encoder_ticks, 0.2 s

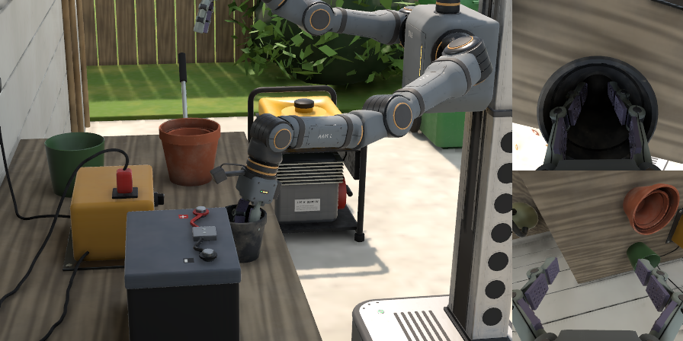R joints 93 -9 40 7 -116 24, 682 -93 324, 26 15 -95, 17 97 20, 106. L joints 66 34 30 18 -82 167, 653 571 33, 29 8 -95, 28 -96 0, 43. Torso joints 581. Camera 818 2114 757, -12 -93 -35, -99 13 0
3103,1946,2502,2128,733,2326,106,2793,2439,2395,2250,1111,3948,43,581

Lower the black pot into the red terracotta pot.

3102,1946,2504,2129,732,2326,106,2795,2440,2401,2250,1103,3949,60,582
